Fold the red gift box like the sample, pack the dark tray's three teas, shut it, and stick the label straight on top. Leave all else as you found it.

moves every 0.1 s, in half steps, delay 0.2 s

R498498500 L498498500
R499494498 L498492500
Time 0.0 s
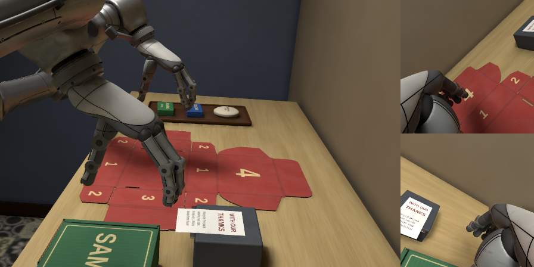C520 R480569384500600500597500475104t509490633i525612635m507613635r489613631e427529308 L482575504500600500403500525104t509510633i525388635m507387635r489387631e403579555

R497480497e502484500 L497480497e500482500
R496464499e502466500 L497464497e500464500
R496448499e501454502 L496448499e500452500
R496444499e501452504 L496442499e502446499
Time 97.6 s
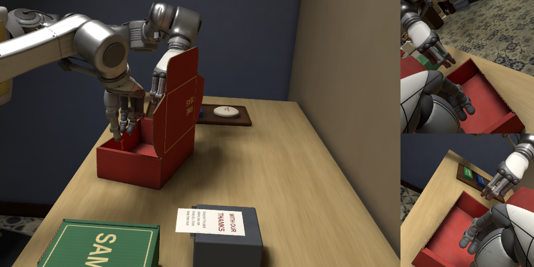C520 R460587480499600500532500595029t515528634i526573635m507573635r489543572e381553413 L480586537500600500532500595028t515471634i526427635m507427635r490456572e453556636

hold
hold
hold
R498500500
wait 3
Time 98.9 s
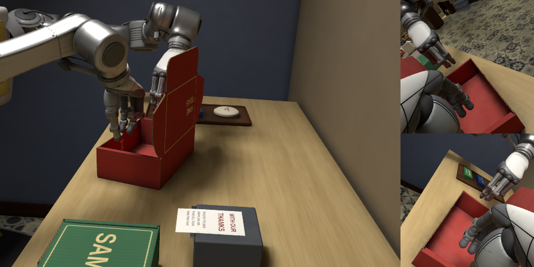C520 R461587480499600500532500595029t515528634i526573635m507573635r489543572e381553413 L480586537500600500532500595057t512486636i526410638m507415637r489460586e453556636

Lt499508498r501454508
Lm500496499r502481499
Lr501491498
R493492494500506500500 L498500516500498498500
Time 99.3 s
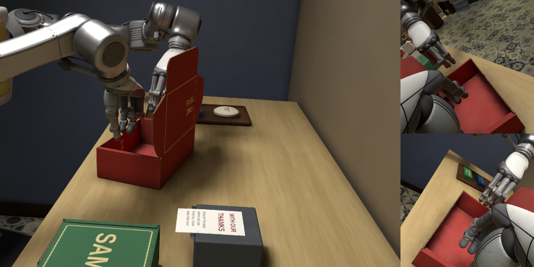C520 R461587480499600500532500595029t515528634i526573635m507573635r489543572e381553413 L480586537500600500532500595104t509509633i525388635m506388636r488392632e453556636

R482478475500518498500e468482479 L495500552499492496500e480496555
R470466455500530498500e448470468 L490500586498488493500e466492584
R465458450500534500500 L486498602498486491500e455494596
R466460448500536500500 L488500602500486492500e449490594
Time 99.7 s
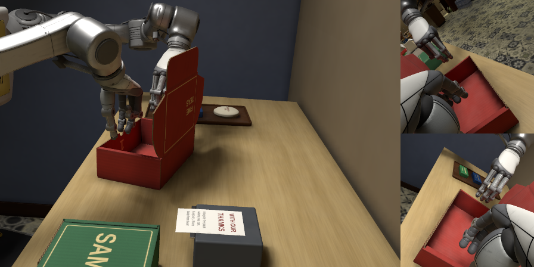C520 R459585476500600500539500592029t515528634i526573635m507573635r489543572e378551411 L480586544502600500528500596104t509510633i525388635m506387635r489386631e451555640

R468462446500536500500 L491500601500486494500
R468462446500534500500 L491500601500486494500
R468462448500534500500 L489502600500486494500
R472466456500530500500 L489500600500486492500
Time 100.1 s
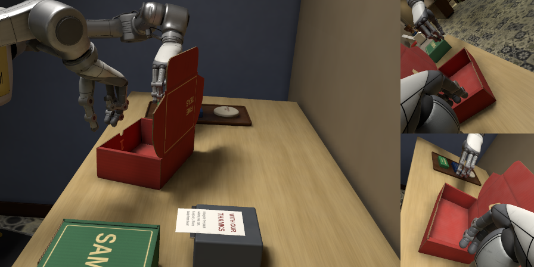C520 R452576465500600500562500579029t515528634i526573635m507573635r489543572e364544404 L478586565509600499518499598104t509510633i525388635m506387635r489386631e440553661

R484480475 L489500598500486492500
L491502599500486492500
L493502599500486494500
L491502601500486494500e413440550
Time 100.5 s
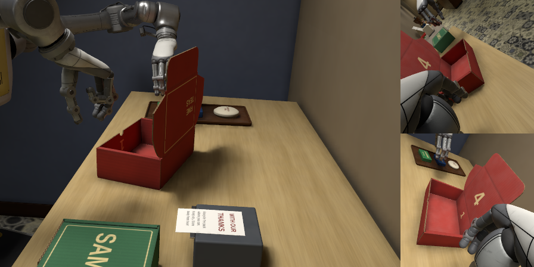C520 R448571458501600500574499568029t515528634i526573635m507573635r489543572e354540401 L476587586515599500508499600104t509510633i525388635m506387635r489386631e424547678

L489500600500486492500
L489498584500488492500
L492500546
L498500514
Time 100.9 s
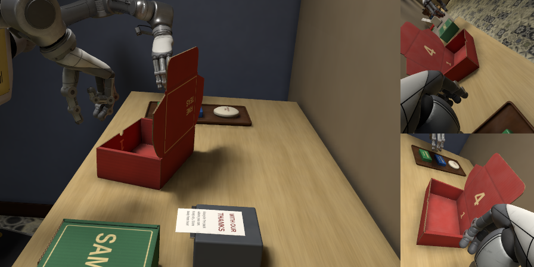C520 R448571458500600500573500568029t515528634i526573635m507573635r489543572e354539401 L474587606521598501498500600104t509510633i525388635m506387635r489386631e404534689

hold
hold
L495534511500496500500
L496570526500494500500
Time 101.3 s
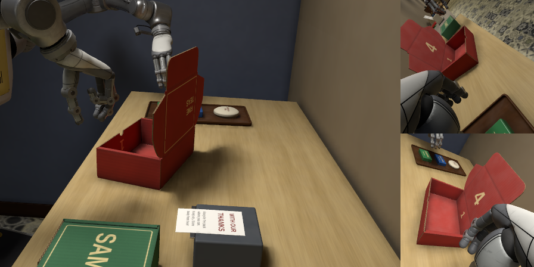C520 R448571458500600500573500568029t515528634i526573635m507573635r489543572e354539401 L474587610521598501496500600104t509510633i525388635m506387635r489386631e399530691

R498498500500502500500 L496584530500492500500
L498576524500494500500
L497558514
L497544505
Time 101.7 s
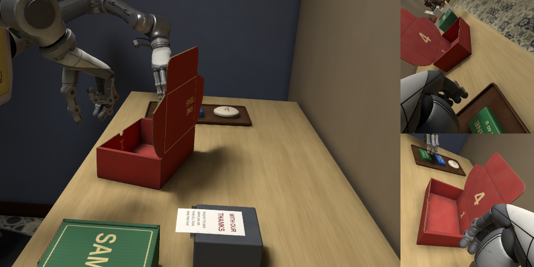C520 R448571458500600500574500567029t515528634i526573635m507573635r489543572e354539401 L474601614521598502492500600104t509510633i525388635m506387635r489386631e398531692

L498536501
L498532500
L498518500
hold
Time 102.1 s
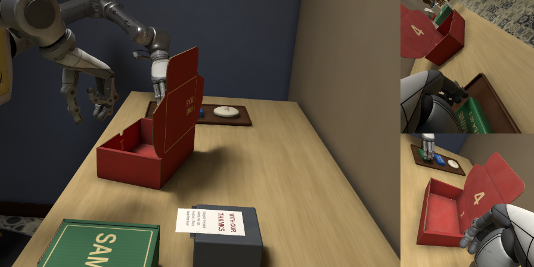C520 R448571458500600500574500567029t515528634i526573635m507573635r489543572e354539401 L474611616521598502492500600104t509510633i525388635m506387635r489386631e398534692

hold
L498498500t500497501i500504501m500502500r500502500
Lt501493501i500508501m500506500r500506500
Lt502490500i500510500m500509500r500509500
Lt502490500i500509500m500510500r500510500
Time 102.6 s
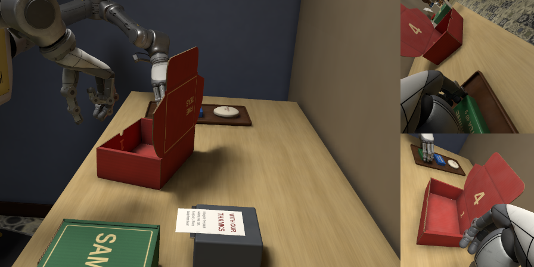C520 R448571458500600500574500567029t515528634i526573635m507573635r489543572e354539401 L474612616521598502492500600104t509509633i525389635m506388635r489387631e399536692

Lt500503500i500498500m500505500r500506500
Lt500496501i500502501m500500501r500501500
Lt501489502i500505501r500501500
Lt501483502i500508501m500501500
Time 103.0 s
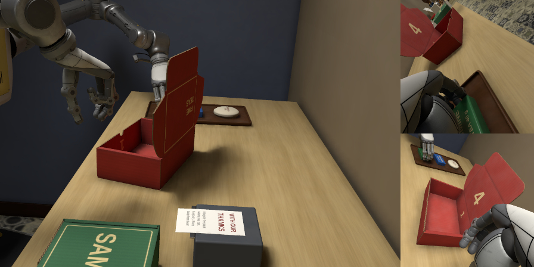C520 R448571458500600500574500567029t515528634i526573635m507573635r489543572e354539401 L474613616521598502492500600093t509505633i525396635m506396635r489397631e399536692

Lt501486502m500503500r500502501
Lt500487501m500504500r500503501
Lt500487501i499508501
Lt500487501r500502500
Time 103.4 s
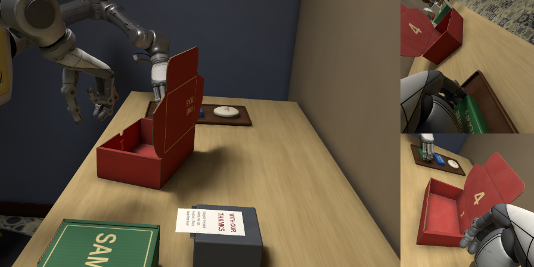C520 R448571458500600500574500567029t515528634i526573635m507573635r489543572e354539401 L474612616521598502492500600091t510503634i525396636m506395636r489395631e399536692

Lt500487501m500503500
L498494500t500487501
L500474492t500487502
L503450480t500487502
L507428463t500487502
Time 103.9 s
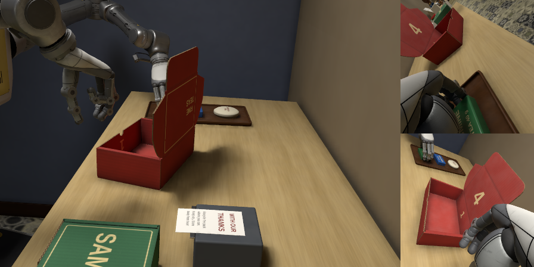C520 R448571458500600500574500567029t515528634i526573635m507573635r489543572e354539401 L474612616521598502492500600091t510503634i525396636m506395636r489396631e399536692

L513418448t500487501
L518420437500502500500t500487501
L520432431500506500500t500487501e558532476
L522450421500512500500t500487501
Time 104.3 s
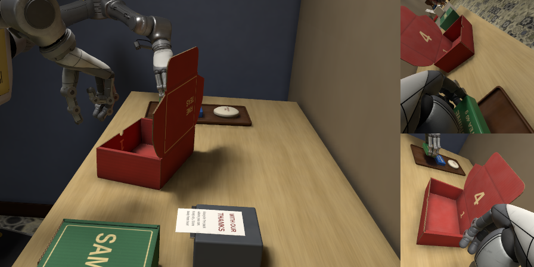C520 R448571458500600500574500567029t515528634i526573635m507573635r489543572e354539401 L476597607521598502492500600091t510503634i525396636m506395636r489396631e402536691

L524464413500516500500t500487501
L526478406498522500500t500487501
L527488404499524498500t500487502
L528494400499526498500t500487502
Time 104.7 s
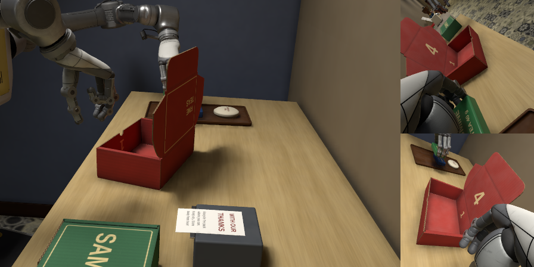C520 R448571458500600500574500567029t515528634i526573635m507573635r489543572e354539401 L482588590521598500501499600091t510503634i525396636m506395636r489396631e416544684

L526494399500526498500t500487502
L520496398500522500500t500487501e575526410
L514498398498518500500t500487501e564516413
L505498398499516498500t500487501
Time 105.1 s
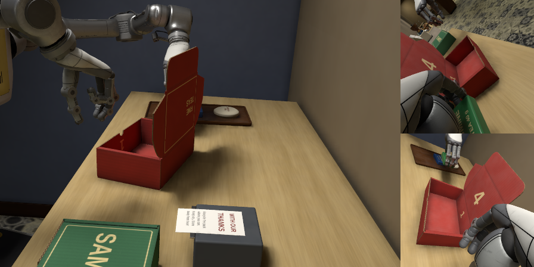C520 R448571458500600500574500567029t515528634i526573635m507573635r489543572e354539401 L488587569520598497519499598091t510503634i525396636m506395636r489396631e434553668

L499500401499512498500t500487501
L489500398t500487501
L483504399498502500500t500487502
L479504398t500487502
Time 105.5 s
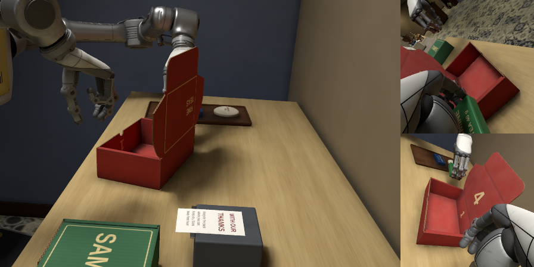C520 R448571458500600500574500567029t515528634i526573635m507573635r489543572e354539401 L489587548520598494529500596091t510503634i525396636m506395636r489396631e446556650

L476506399t500487502
L474506398t500487501
L477506405t500487501
L484502440t500487501
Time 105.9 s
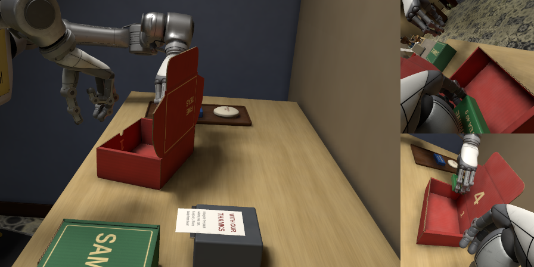C520 R448571458500600500574500567029t515528634i526573635m507573635r489543572e354539401 L485589526520598494530500595091t510503634i525396636m506395636r489396631e453559633

L493500480t500487501
Lt500487501
Lt500487502
Lt500487502
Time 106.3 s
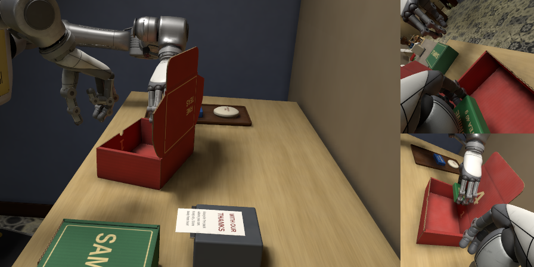C520 R448571458500600500574500567029t515528634i526573635m507573635r489543572e354539401 L483590515520598494530500595091t510503634i525396636m506395636r489396631e456560622

L500498502t500487502
Lt500487501
L501498504t500487501
R497498503 Lt500487501
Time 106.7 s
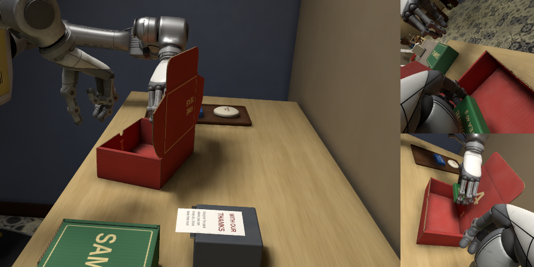C520 R448571458500600500574500567029t515528634i526573635m507573635r489543572e354539401 L483590515520598493530500595091t510503634i525396636m506395636r489396631e456560623

Lt500487501
Lt500487501
Lt500487502
L497514503t500487502
L497542503t500487502e497520503
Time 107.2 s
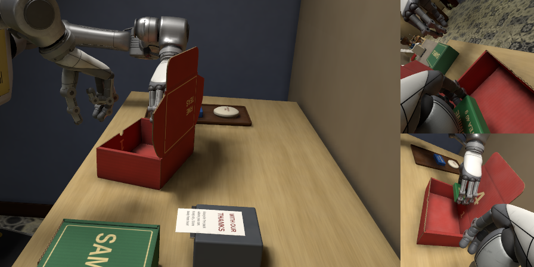C520 R448571458500600500574500567029t515528634i526573635m507573635r489543572e354539401 L483590516520598493530500595091t510503634i525396636m506395636r489396631e456560623

L500566502t500487501
L500574502t500487501
L498570501t500487501
L497556503t500487501
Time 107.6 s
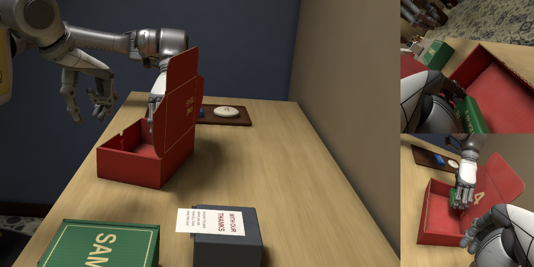C520 R448571458500600500574500567029t515528634i526573635m507573635r489543572e354539401 L483599516520598493530500595091t510503634i525396636m506395636r489396631e455564624

L499540504t500487501
L500530502t500487501
L498520501t500494501i500504501m500501500r500501500
L498508501t500500501i500500501m500500501r500500501
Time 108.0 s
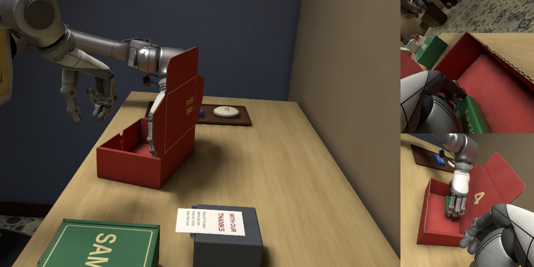C520 R448571458500600500574500567029t515528634i526573635m507573635r489543572e354539401 L483611516520598493530500595091t510503634i525396636m506395636r489396631e454571624

Lt500501500i500499500m500499500r500499500
hold
Lt500500499i500499500m500499500r500499500
Lt500501500i500499500m500498500r500498500
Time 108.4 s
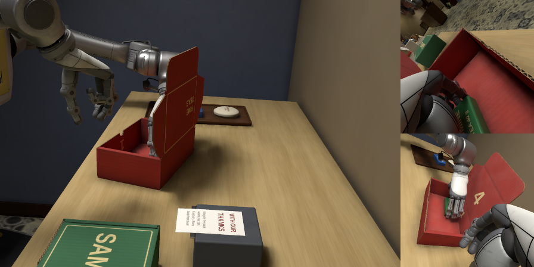C520 R448571458500600500574500567029t515528634i526573635m507573635r489543572e354539401 L483613516520598493530500595094t510505634i525395636m506394636r489395631e453573624

Lt499503500i500497500m500496500r500496500
hold
Li500498500r500497500
Li500499500
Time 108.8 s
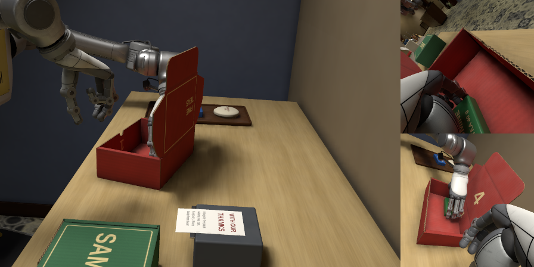C520 R448571458500600500574500567029t515528634i526573635m507573635r489543572e354539401 L483613516520598493530500595100t509507633i525392636m506391636r489391631e453572624

L498486501
L498464501
L500436502
L501410504
L501408519502500500500
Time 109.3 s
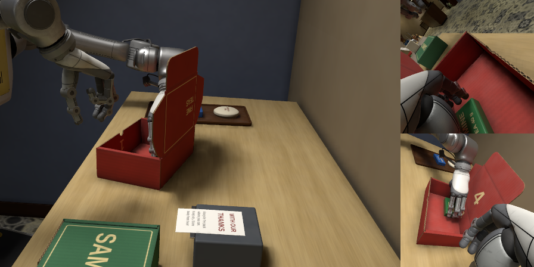C520 R448571458500600500574500567029t515528634i526573635m507573635r489543572e354539401 L483608516520598493530500595102t509508633i525390636m506390636r489389631e454571624

L504424542
L508450572e491468553
L512470598e480478578
L515484611e475484582
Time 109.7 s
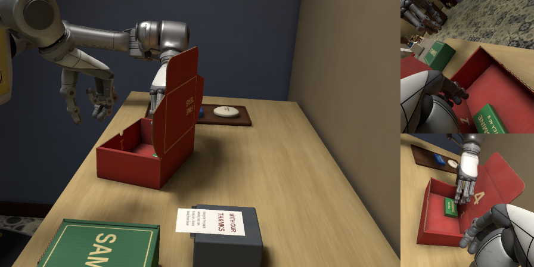C520 R448571458500600501574499567029t515528634i526573635m507573635r489543572e354539401 L484592522520598494530500595102t509508633i525390636m506390636r489389631e455562626

L514490615
L516490614500498502500
L516490614501494504500
L518494614502492507500i500499500m500499500r500499500
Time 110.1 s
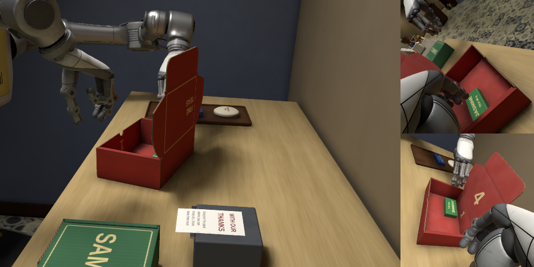C520 R448571458500600500574500567029t515528634i526573635m507573635r489543572e354540401 L487588544521598493530500595102t509508633i525390636m506390636r489389631e449558644

L518494614502490507500
L521496613502486509500t500501500
L521498613501482511500e459480556
L521498611503482511500t500501500i500499500m500499500r500499500
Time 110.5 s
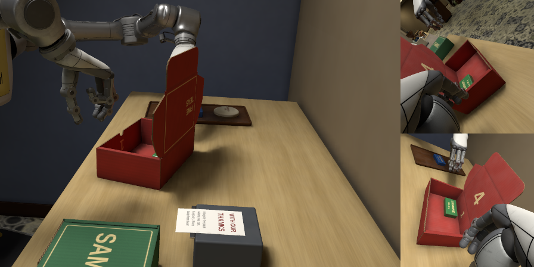C520 R448571458500600500574500567029t515528634i526573635m507573635r489543572e354540401 L491587567517598495524501597102t509508633i525390636m506389636r489389631e441555660

L523496611503482511500
L521500611503482511500i500498500
L521500611503482511500
L521498611503482511500t500501500m500499500r500499500
